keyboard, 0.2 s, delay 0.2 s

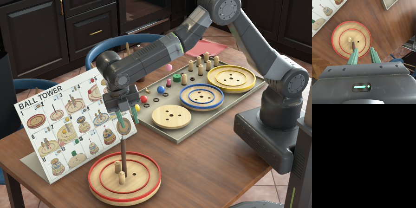R -93 918 1303, 21 97 9, 95 -22 21, 36. Base. Camera 1152, 0 55 84, 100 1 0

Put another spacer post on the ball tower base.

> d16 f6 w44 k4 q5 j2
